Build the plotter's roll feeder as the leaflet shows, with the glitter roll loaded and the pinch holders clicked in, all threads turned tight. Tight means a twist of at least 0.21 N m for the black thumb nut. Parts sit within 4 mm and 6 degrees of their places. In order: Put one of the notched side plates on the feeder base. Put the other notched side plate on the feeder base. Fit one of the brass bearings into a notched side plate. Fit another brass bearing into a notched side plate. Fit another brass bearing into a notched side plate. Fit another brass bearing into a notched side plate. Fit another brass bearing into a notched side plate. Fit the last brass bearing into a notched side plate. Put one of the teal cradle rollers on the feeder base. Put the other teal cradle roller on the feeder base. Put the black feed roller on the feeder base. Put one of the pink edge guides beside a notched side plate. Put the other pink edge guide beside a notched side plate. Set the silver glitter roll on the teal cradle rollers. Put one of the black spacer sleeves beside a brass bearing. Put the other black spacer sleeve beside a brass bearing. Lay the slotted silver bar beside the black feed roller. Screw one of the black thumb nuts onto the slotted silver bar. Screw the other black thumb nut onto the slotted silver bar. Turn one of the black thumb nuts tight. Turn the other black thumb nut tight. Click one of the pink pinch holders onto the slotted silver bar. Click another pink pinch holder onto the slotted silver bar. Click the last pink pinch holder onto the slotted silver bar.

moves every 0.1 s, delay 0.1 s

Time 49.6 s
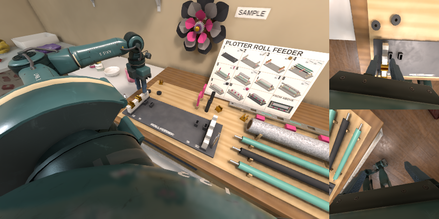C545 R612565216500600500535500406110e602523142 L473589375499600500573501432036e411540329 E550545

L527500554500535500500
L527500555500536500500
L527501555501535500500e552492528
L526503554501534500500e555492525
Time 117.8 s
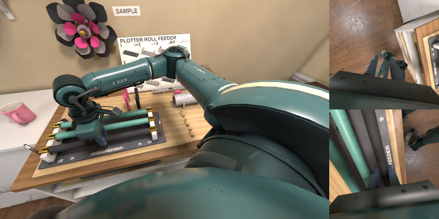C545 R446595306499600500524500403025e510542347 L390564224500600500541500591032e391533153 E455545

hold
hold
hold
R500494500
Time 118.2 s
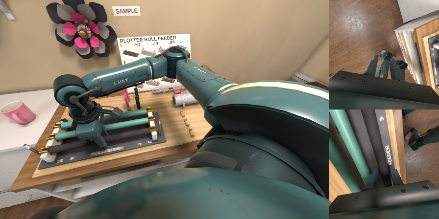C545 R446595306499600500524500403032e510542347 L390564224500600500541500591032e391533153 E455545

R500487500
R500475501
R500467503500498500500
R501468512500493500500
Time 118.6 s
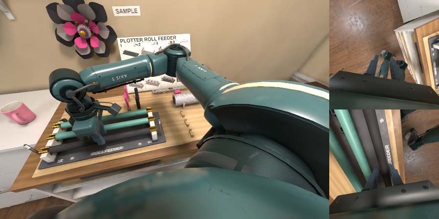C545 R446590306498600500524500403032e510539347 L390564224500600500541500591032e391533153 E455545

R502476522500486500490
R502487537500477500500
R503496549500469499500
R504500558501463499500
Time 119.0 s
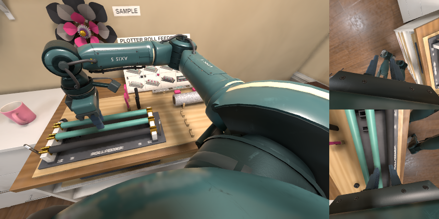C545 R446579318498600500549500413022e517535349 L390564224500600500541500591032e391533153 E455545

R504500562501460500500
R504500563501459500500
R504500564501459500500
R504500564501459500500
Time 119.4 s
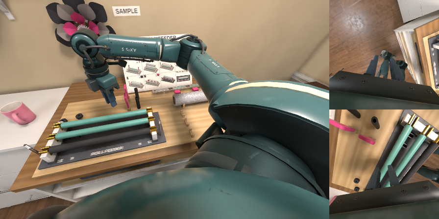C545 R448579341499600500585501447022e522536350 L390564224500600500541500591032e391533153 E455545

R504500562501460500500
R503499556501464500500
R502499547501469500500
R501500533501477500500
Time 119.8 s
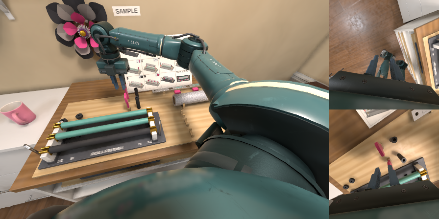C545 R450578370500600500600500506022e521535350 L390564224500600500541500591032e391533153 E455545

R500500520501486500500
R499500509501493500500
hold
R500500500
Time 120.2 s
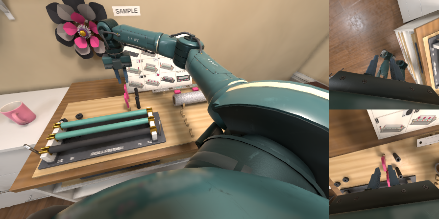C545 R450578377500600500597500524022e519535349 L390564224500600500541500591032e391533153 E455545

hold
hold
hold
hold
R500508500
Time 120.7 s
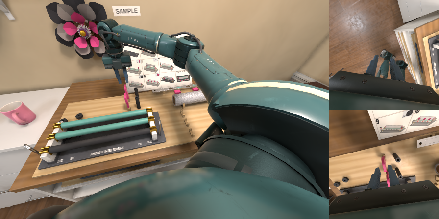C545 R450578377500600501597500524022e519535350 L390564224500600500541500591032e391533153 E455545

R500516500
R500522500
R500522500
R500518500
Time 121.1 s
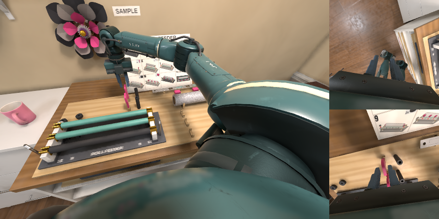C545 R450586377500600501597500524022e520539350 L390564224500600500541500591032e391533153 E455545

R500512500
R500506500
hold
hold
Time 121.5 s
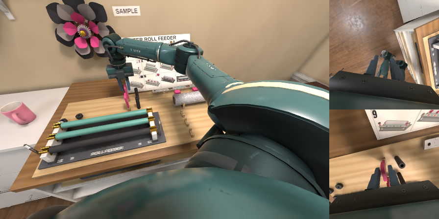C545 R450590377500600501597500524022e520540350 L390564224500600500541500591032e391533153 E455545

R500500499500501500478
hold
R500500500
hold
hold
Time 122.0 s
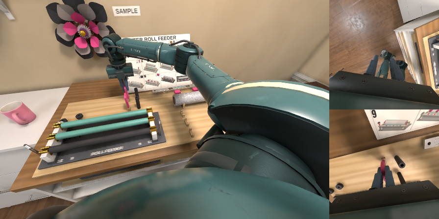C545 R450590377500600501597500523008e520540350 L390564224500600500541500591032e391533153 E455545

hold
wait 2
R500493500
R500485500
R500472500
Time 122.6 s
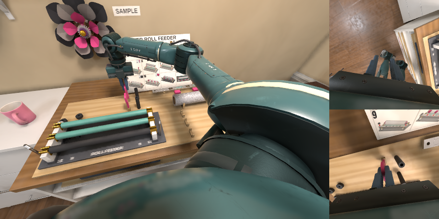C545 R450587377500600501597500523007e520539350 L390564224500600500541500591032e391533153 E455545

R499461499
R495456493
R489458486
R479468474
